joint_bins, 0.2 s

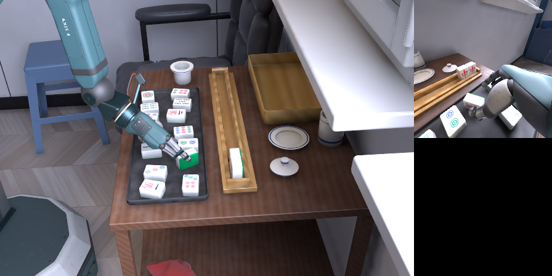R joints 10 75 97 -44 55, 664 -67 64, 49 41 -77, 64 -77 0, 40, tips 15 9 124, 15 85 126, 6 44 74. Torso joints 734. Camera 930 -972 779, -17 79 -59, 98 19 -3

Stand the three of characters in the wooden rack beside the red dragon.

128 139 119 124 128 64 128 137 128 128 119 128 128 128 128 128
